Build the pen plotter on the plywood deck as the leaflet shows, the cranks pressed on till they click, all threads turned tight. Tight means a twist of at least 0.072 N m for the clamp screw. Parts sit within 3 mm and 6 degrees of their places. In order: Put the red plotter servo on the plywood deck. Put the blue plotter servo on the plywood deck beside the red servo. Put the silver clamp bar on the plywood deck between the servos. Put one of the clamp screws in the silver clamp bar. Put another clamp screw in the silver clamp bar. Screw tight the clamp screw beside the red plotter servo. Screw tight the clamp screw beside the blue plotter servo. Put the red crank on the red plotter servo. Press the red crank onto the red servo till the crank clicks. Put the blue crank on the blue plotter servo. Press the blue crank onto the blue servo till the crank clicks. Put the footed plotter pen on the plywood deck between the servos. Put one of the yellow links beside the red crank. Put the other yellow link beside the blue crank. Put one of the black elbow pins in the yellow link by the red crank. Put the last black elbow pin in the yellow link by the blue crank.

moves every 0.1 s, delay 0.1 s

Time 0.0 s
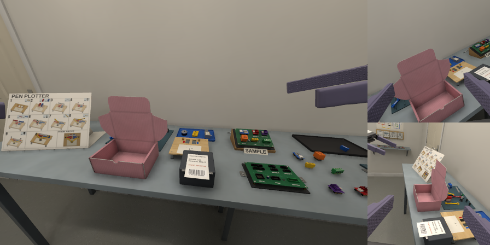C522 R550508308413529540543502590128e629558264 L416511307547528583584513448128e363558223 E493523

hold
R500498500 L500498500
R500494500e500494500 L500494500e500494500
R500488500e500489500 L500488500e500489501
R500483500e500483500 L500483500e500483500
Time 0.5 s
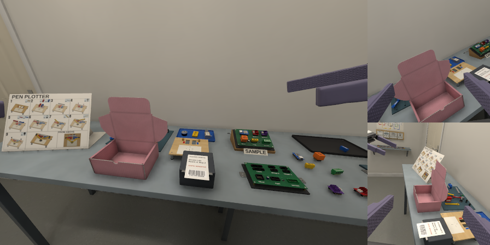C522 R550507308413529540543502590128e629558263 L416510307547528583584513448128e363558223 E493523

R500478500e501477499 L500478500e499477498
R500475500e502474498 L500475500e499473496
R500476500e501475499 L500476500e499475498
R500480500e500480500 L500480500e500480500
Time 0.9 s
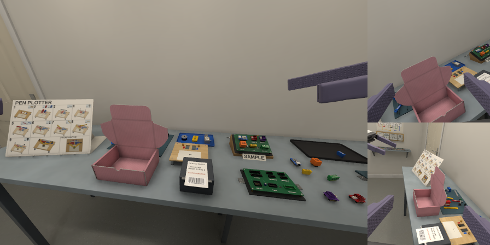C522 R550506308413530540543501590128e629556263 L416509307547528583584513448128e363556222 E493523

R500481500e500482500 L500481500e500482501
R500481500e500482500 L500482500e500482500
R500482500e500482500 L500482500e500483500
R500482500e499483500 L500482500e500483501
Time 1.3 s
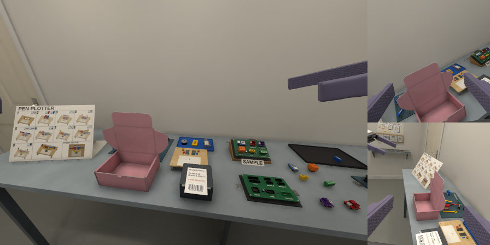C522 R550506308413529540543502590128e629557263 L416509306547528583584513448128e363557221 E493523

R500481500e499482501 L500481500e501482501
R500479500e500479501 L500479500e500479500
R500482500e500481500 L500481500e500481501
R500482500e500482500 L500482500e500482500
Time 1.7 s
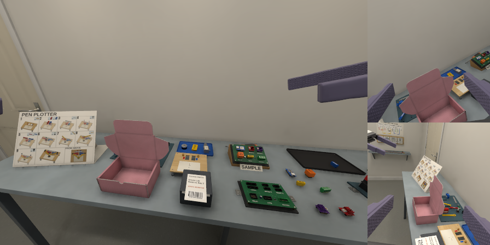C522 R550506308413530540543502590128e629557263 L416509306547528583584513448128e363557222 E493523

R500481500e500482500 L500482500e500482500
R500482500e500482500 L500482500e500482500
R500482500e500482500 L500482500e500482500
R500482500e500482500 L500482500e500482500
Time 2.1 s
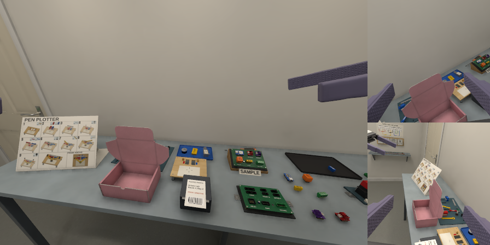C522 R550506308413529540543502590128e629556263 L416509306547528583584513448128e363556222 E493523

R500482500e500483500 L500482500e500483500
R500484500e499485501 L500485500e501486502
R500489500e497491503 L500489500e502492505
hold
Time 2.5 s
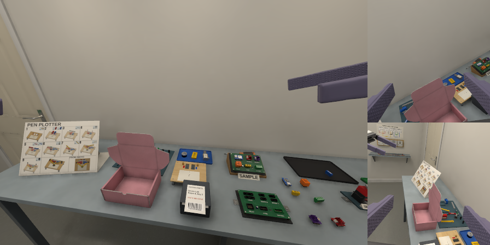C522 R550507308413529540543502590128e629558264 L416510306547528583584513448128e363558223 E493523

hold
hold
R500498500
L500499500
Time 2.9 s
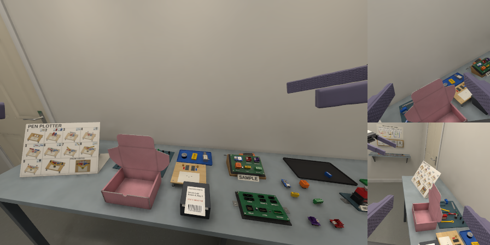C522 R550508308413529540543502590128e629558264 L416511306547528583584513448128e363558223 E493523

hold
B500500503
B500500510
B500500519
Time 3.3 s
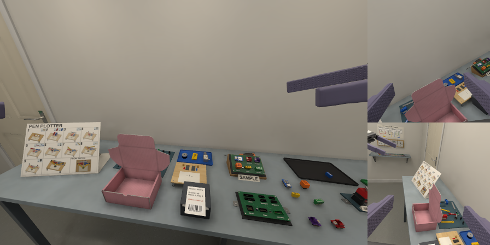C522 R550507308413529540543502590128e628558264 L416511307547528583584513448128e363558223 E493523

B500500528
R499500500 L499500500 B500500536
B500500544
L499500499 B500500551
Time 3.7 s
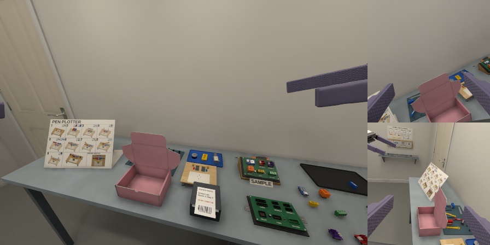C522 R550507308413529540543502590128e630558261 L416511306547528583584513448128e363558226 E493523

B500500557
B500500563
B500500569
R499500500 B500500573
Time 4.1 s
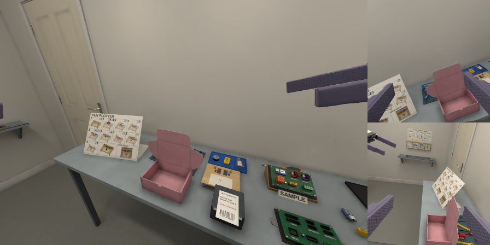C522 R550508308413529540543502591128e629558264 L416511306547528583584513448128e363559223 E493523

B500500576
B500500579
B500500581
B500500582
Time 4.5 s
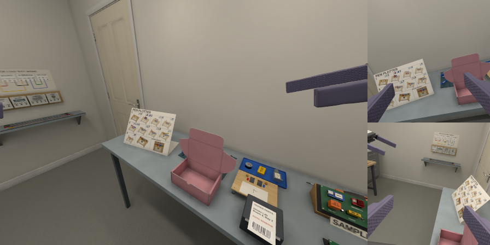C522 R549508308413530540542502591128e630558260 L416511306548528583584513448128e364559227 E493523

B500500582
B500500581
B500500578
B500500575
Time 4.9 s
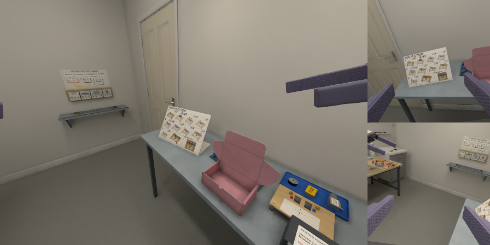C522 R549508308413530540542502591128e630558260 L416511306548528583584513448128e364559227 E493523

B500500572
B500500568
B500500562
B500500556
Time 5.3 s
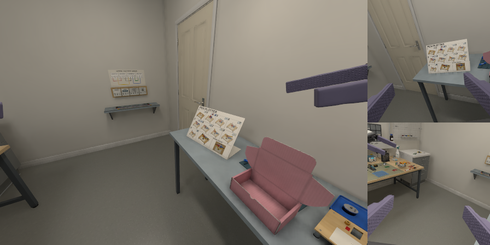C522 R549508308413529540542502591128e629558264 L416511306548528583584513448128e363559223 E493523

B500500549
R501500500 B500500542
B500500534
B500500526
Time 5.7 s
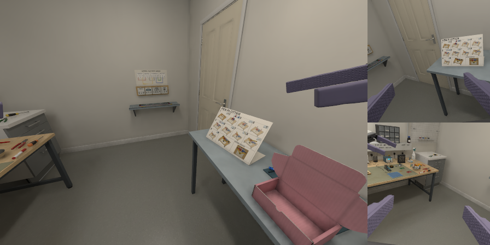C522 R550508308413529540543502591128e629558264 L416510306547528583584513448128e363559223 E493523

L501500501 B500500517
R501500500 B500500508
B503500500
B509500491
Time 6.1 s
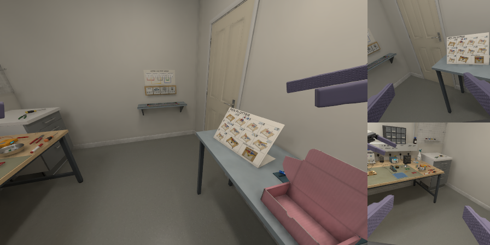C522 R550507308413529540543501590128e629558264 L416510306547528583584513448128e363558223 E493523

R500500501 B518500481
B528499472
L501500503 B537499464
R501501502 B545498457
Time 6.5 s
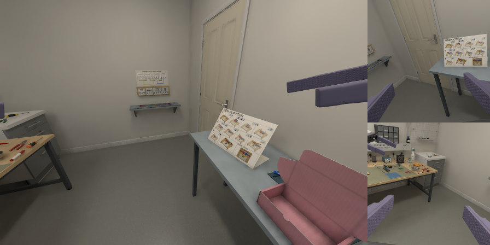C522 R550507308413529540543501590128e629558264 L416510307547528583584513448128e363558223 E493523

B552498450
R501500501 B558497444
L501501502 B562497439
B565496435
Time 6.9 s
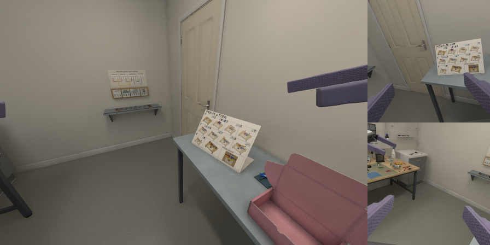C522 R550507308413529540543501590128e629558264 L416510307547528583584513448128e363558223 E493523

R501501500 B567496433
B568495433
B568495433
B567496434
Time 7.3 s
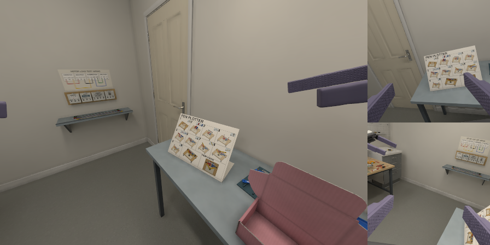C522 R550508308413529540543502590128e628558263 L417511307548529583584513448128e363558215 E493523

B564497437
B559497442
B554497447
B547497453
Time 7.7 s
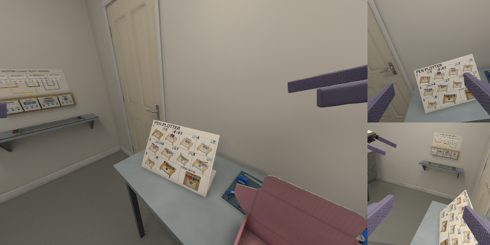C522 R550508308413529540543502590128e629558263 L417511307548529583584513448128e363558222 E493523

B540498460
L500499498 B532499469
R499499499 B523500477
L499499498 B514500486
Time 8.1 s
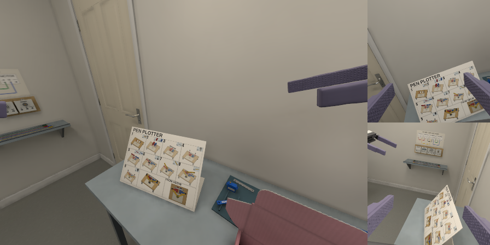C522 R550507308413529540543502590128e628558263 L416511307548529583584513448128e363558220 E493523

L499499497
hold
hold
hold
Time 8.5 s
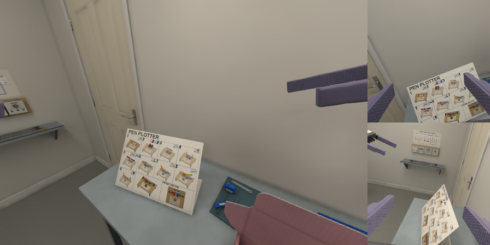C522 R550507308413529540543501590128e629558264 L416510306547528583584513448128e363558223 E493523

hold
B500500499
B502500493
B505500481
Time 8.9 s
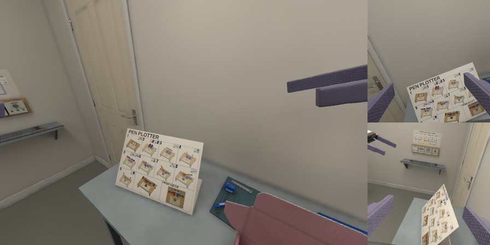C522 R550507308413529540543501590128e629558264 L416510307547528583584513448128e363558223 E493523

B508500468
R501500501 L501500502 B511500456
B514499446
R501500500 B516499437
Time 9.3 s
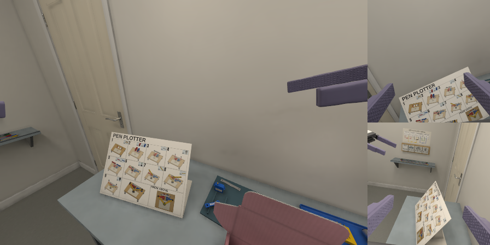C522 R550507308413529540543501590128e628558266 L416510307547528583584513448128e363558218 E493523

L501500501 B517499431
B518499427
L501500500 B519498425
B519498424
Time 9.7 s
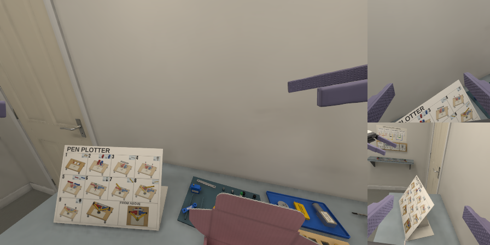C522 R550507308413529540543502590128e627558266 L417510307548528583584513448128e363557217 E493523

R501501500 B518499426
B517499431
B516499438
B514499447
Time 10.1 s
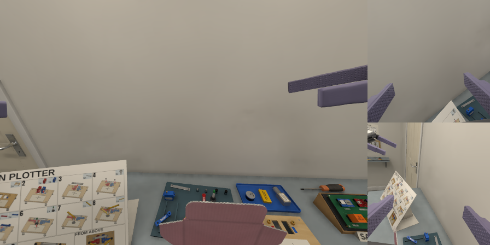C522 R550508308413529540543502590128e628558265 L417510307548529583584513448128e363557219 E493523

B511500457
R499499499 L499500498 B507500468
B504500480
R499500500
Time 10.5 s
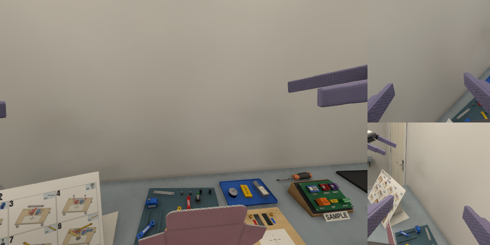C522 R550507308413529540543502590128e629558264 L416510307548528583584513448128e363558223 E493523

R499500501 L499500499
hold
hold
hold
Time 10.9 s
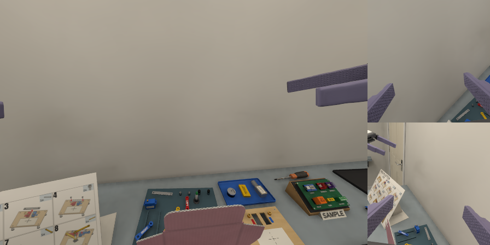C522 R550507308413529540543502590128e629558264 L416510306547528583584513448128e363558223 E493523

hold
E492510
E473536
E449568
E431594
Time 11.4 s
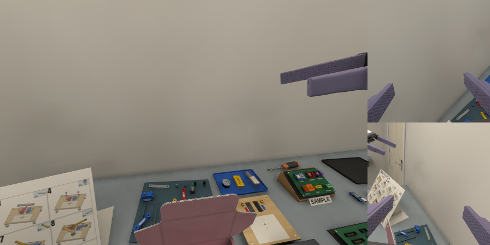C532 R539504315409529529530502595128e623554281 L407507296536528589590513459128e365555206 E485533

E425602
E435588
E458557
hold
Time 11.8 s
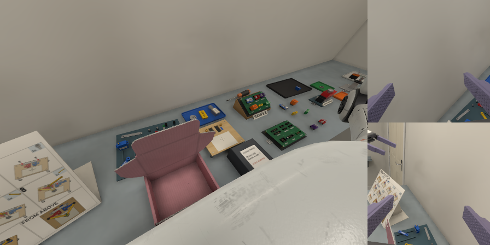C551 R517498326405529505506502600128e607548314 L394501275513528595598513483128e375549178 E471552

hold
hold
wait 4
R499500500
R497502501
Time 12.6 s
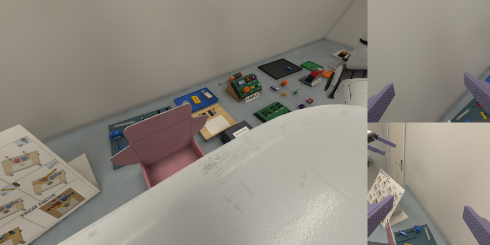C553 R515497327404529503503502600128e605548317 L393500273511528595598513485128e377548175 E470554

R495504502500499499500
R492505503499498499500
R489507505499497499500
R485509505499497498500
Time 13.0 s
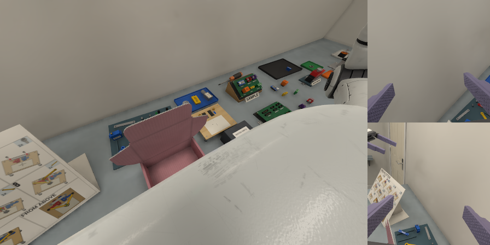C553 R512499328405531500501502600128e604548318 L393500273511528595598513485128e377548175 E470554

R483511506499496497500
R481514506499496497500
R478517506500495497500
R475520505500495496500e490500508
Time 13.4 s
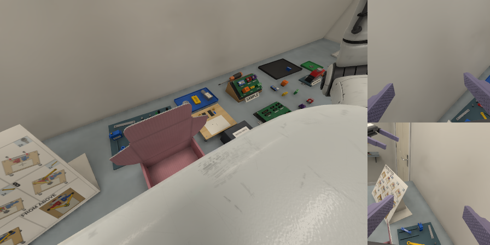C553 R503506331407535493494504600128e600547322 L393500273510528595598513485128e377548175 E470554

R473522505499495495500e490497508
R472524504500495495500e488497509
R471528503500494495500e489497508
R470531502501494494500e489495508
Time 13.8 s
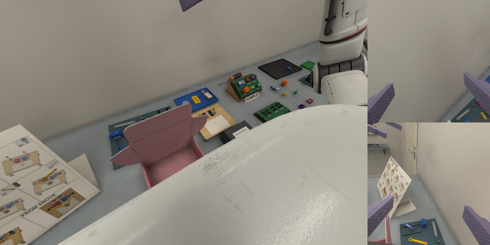C553 R490516333411542485486505599128e595546325 L393500273510528595598513485128e377548175 E470554

R471533501501494493500e489493508
R472536500502494492500e486493509
R473539499502494492500e487493508
R475541499503494492500e489491507
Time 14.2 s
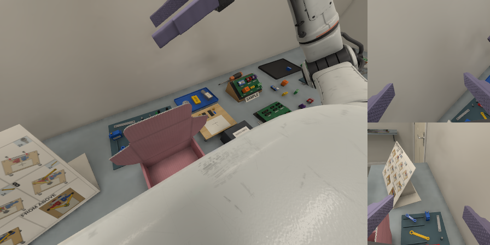C553 R479530333417552478478505597128e589543329 L393500273510528595598513485128e377548175 E470554

R479543499503494491500e488492507
R482543498504495491500e487490507
R485544498504495491500e488489506
R489544499504495490500e490490505
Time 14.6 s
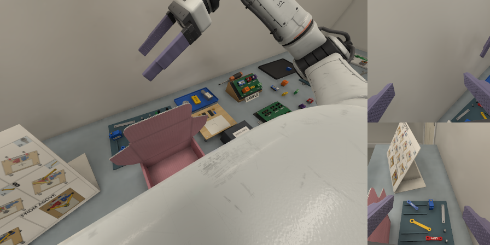C553 R470548332427563474470504595128e584539332 L393500273510528595598513485128e377547175 E470554

R493543501505495490500e490489505
R496542501505495491500e492489504
R499539502505496491500e492490504
R502536503505497492500e492491503
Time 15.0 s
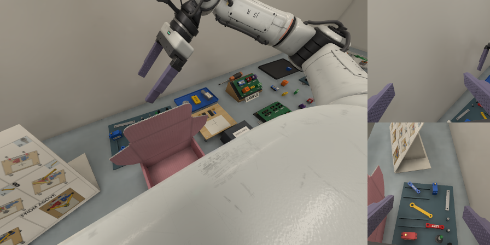C553 R467567333439574474463502593128e579535334 L393500273511528595598513485128e377548175 E470554

R504533504504497492500e493491502 Le500501501
R506529504504497493500e493492502
R506525505504497494500e496493501
R506521504503498495500e495492501
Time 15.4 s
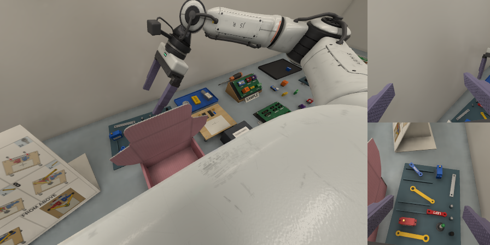C553 R469583334450583476458500591128e577532335 L393501273511528595598513485128e377548175 E470554

R506517504503498495500e496494501
R505512503502499496500e496496501
R504508502501499498500e499496500
R502504501501500499500e499498500
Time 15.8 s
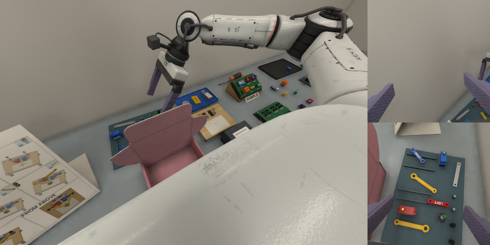C553 R471588336455586477456500590128e575529335 L393500273511528595598513485128e377548175 E470554

hold
hold
R503509493500500500471
R506520486500500500460
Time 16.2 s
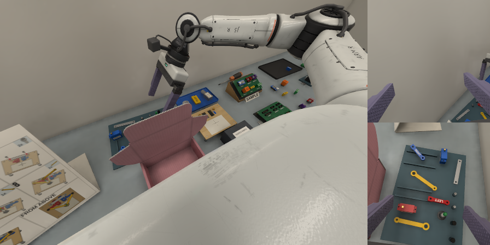C553 R472589336455587478456500590128e576529335 L393500273511528595598513485128e377548175 E470554

R510530479500501500460
R512534476500501500460
R511530478
R508521484499500500460
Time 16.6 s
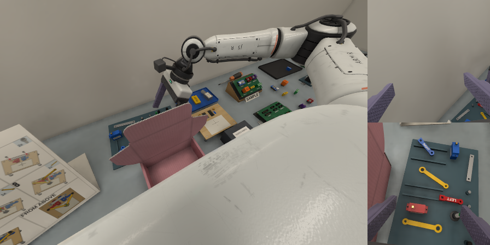C553 R476602327455587479457500590096e581534333 L393500273511528595598513485128e377548175 E470554

R504511492499500500472
hold
hold
hold
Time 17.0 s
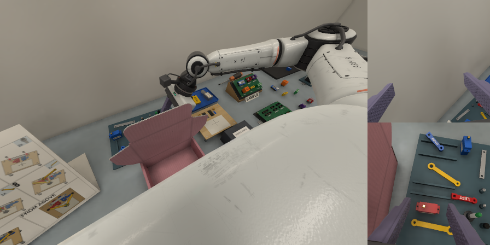C553 R478606323455587478457500590060e582536333 L393500273511528595598513485128e377548175 E470554

hold
hold
R496508499
R493517498
R493522497500501500500e492506503
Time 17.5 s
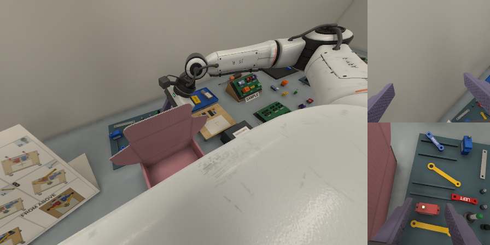C553 R476611323455587478457500590060e580537334 L393500273511528595598513485128e377548175 E470554

R495521498e493506502
R497517499e494504502
R499512500e496503501
R500505500e499502500
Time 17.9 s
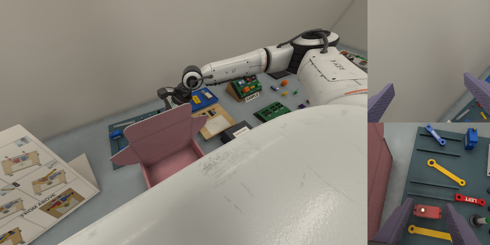C553 R475617323455587479458500591060e577539334 L393500273511528595598513485128e377548175 E470554

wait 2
R500500500
R500500500500500500460
R500500500500500500460
R500500500500500500460
hold
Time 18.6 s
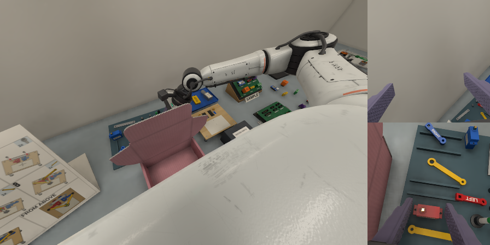C553 R475618322455587479458500591049e577539334 L393500273511528595598513485128e377548175 E470554

hold
R500500500500500500461
hold
hold
R501492501500499500500
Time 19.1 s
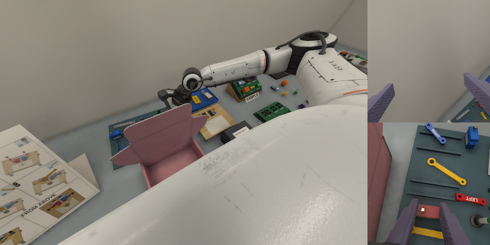C553 R475618322455587479458500591039e577539334 L393500273511528595598513485128e377548175 E470554

R505483503
R515477511500499500500
R527476518500498500500
R535476523
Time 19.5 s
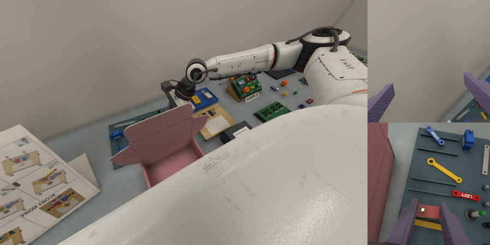C553 R483607328455586478455500590039e584536332 L393500273511528595598513485128e377548175 E470554

R539480525
R541483525
R543487524
R545492522500499499500
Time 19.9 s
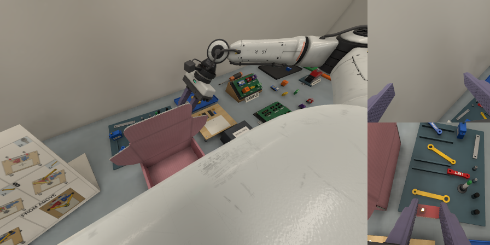C553 R501600339455586478455500589039e598535324 L393500273511528595598513485128e377548175 E470554

R546496522500498499500
R546503520500498499500
R543509517
R531514511500498499500
